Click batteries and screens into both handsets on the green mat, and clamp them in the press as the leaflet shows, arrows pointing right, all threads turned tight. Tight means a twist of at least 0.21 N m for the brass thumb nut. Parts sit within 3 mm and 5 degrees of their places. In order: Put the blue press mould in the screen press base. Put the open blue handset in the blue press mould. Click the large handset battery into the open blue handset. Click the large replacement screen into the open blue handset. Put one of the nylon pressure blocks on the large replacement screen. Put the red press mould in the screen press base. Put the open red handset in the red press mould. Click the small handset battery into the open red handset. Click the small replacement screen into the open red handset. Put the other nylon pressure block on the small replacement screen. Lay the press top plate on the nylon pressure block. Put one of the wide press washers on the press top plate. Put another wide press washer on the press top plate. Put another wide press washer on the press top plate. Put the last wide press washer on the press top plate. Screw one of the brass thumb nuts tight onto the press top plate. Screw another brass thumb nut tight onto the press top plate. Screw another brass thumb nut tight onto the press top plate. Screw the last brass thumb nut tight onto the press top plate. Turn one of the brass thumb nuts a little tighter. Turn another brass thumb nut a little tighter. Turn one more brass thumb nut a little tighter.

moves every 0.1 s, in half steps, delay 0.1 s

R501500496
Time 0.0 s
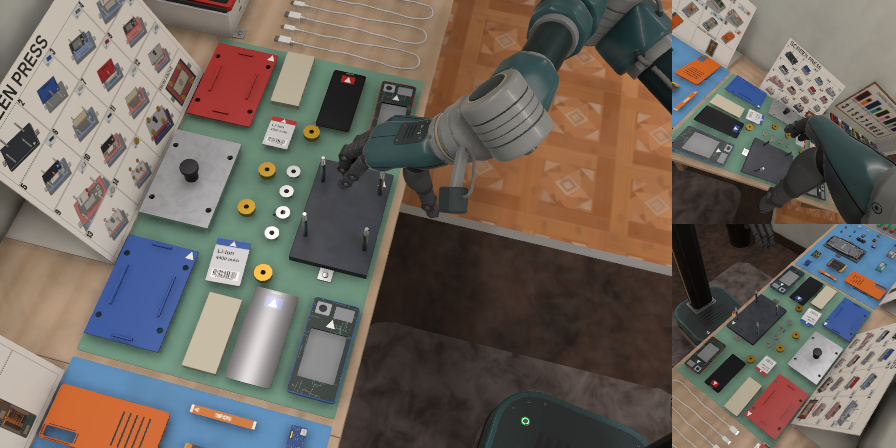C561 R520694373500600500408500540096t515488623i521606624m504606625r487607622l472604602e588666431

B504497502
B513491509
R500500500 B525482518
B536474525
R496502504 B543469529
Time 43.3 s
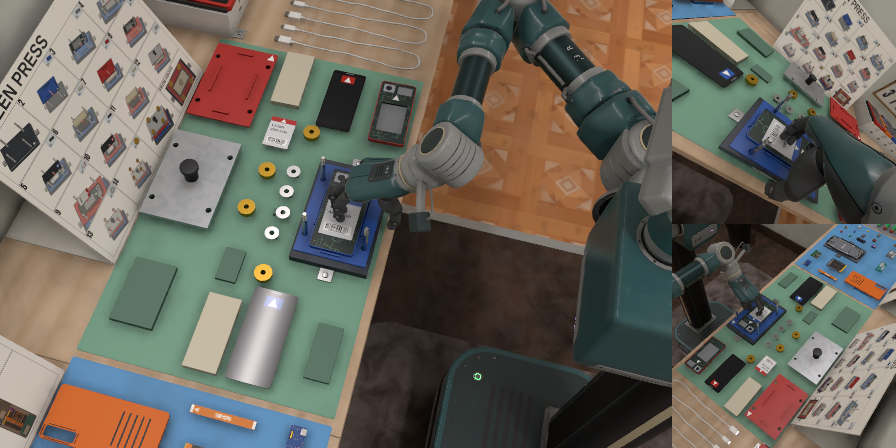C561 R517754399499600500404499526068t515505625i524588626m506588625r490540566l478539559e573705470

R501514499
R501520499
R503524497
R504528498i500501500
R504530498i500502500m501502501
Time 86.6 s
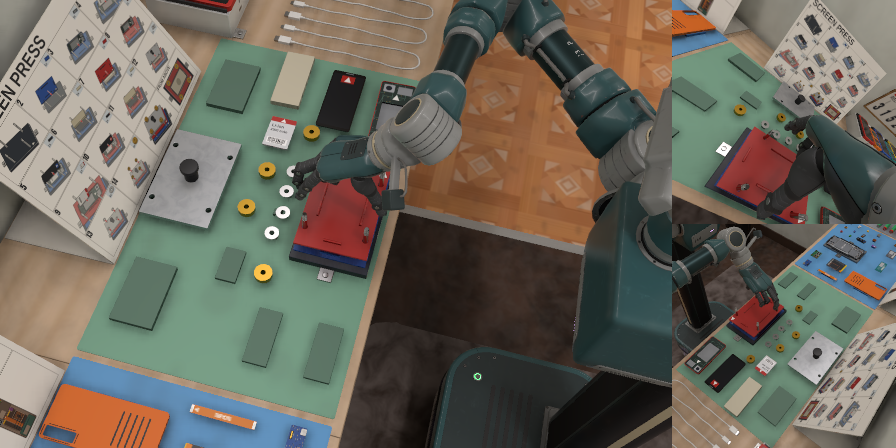C561 R506737397499600499404499526096t516486622i524607624m506608625r489541577l478541581e568695466

Rr501499493l500498481
Rr501500498l500501494
Rr500500498
Rr500500498
Rr500500498l501500499
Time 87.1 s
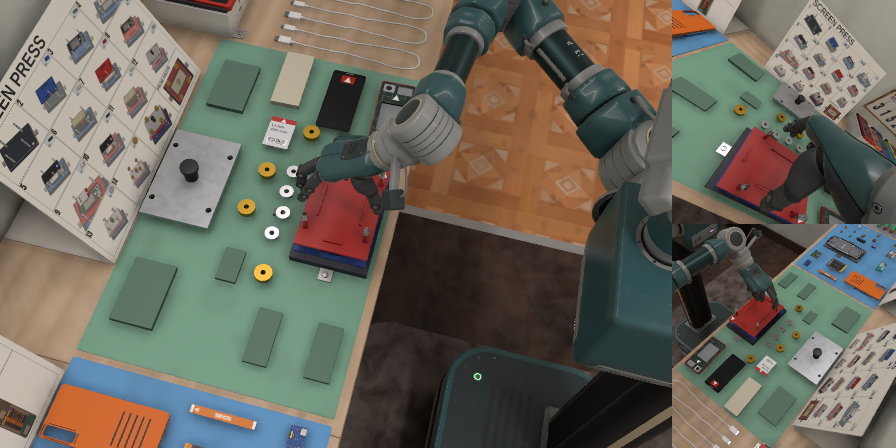C561 R506737397499600499404499526096t515488623i524606624m506606625r490540567l479539560e568695466

Rt500502501i500497501m500499500r500500499
R506494511t500511502i500491501m500494500r500500499
R514488529i500488501m500488500
R526488555t500508501i500495500m500489500e566500535
R534498576501498499500t500504500i500496500m500495500
R539506589t500505500m500498500r500500499
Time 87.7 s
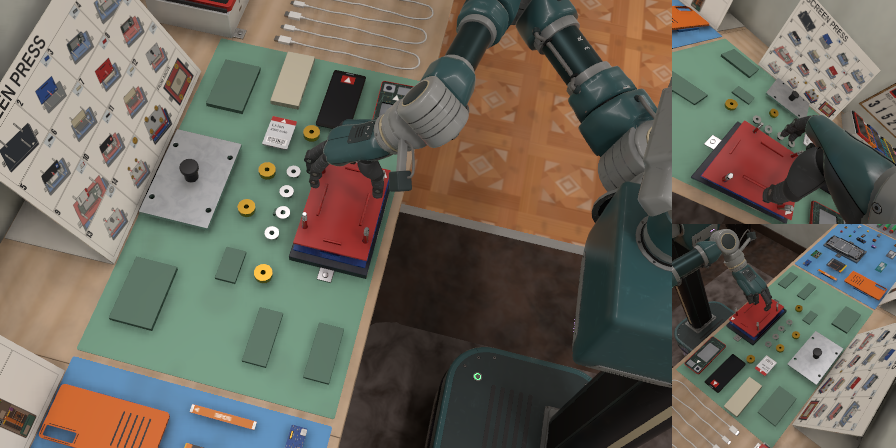C561 R510736408499600500403499526082t515498625i524596625m506595625r490540567l479539560e580696472

R542510594501498501500t501519501i499489501m500492500r500500497l500500498
R542510597501498501500t500505500i500498500m500497500r500500499l500500499
R542512597t500496500i500501500m501500500l500500501
R540510596t500490499m500504500r500500501l500500501
R540510596501498501500
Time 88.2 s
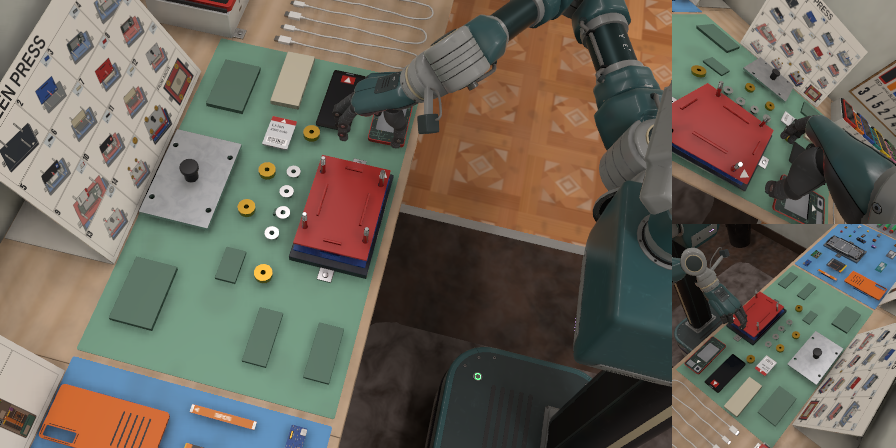C561 R522739437499600501403499524076t515502625i524592626m506593625r490540566l479539559e610703479

R540514596m500501500
R540520593
R534528579
R524538560500498500500
R516544536
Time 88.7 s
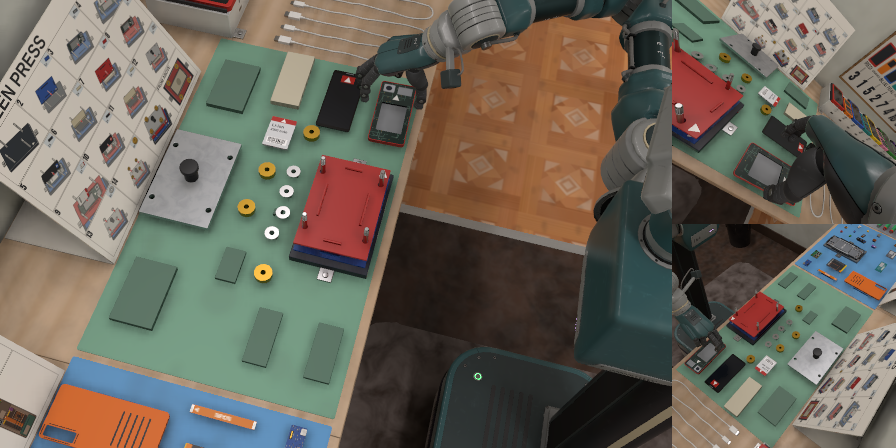C561 R530746456499600501403499523078t515501624i524593626m506593625r490540566l479539559e632706477

R508542518
R505528507
R503512500
hold
hold
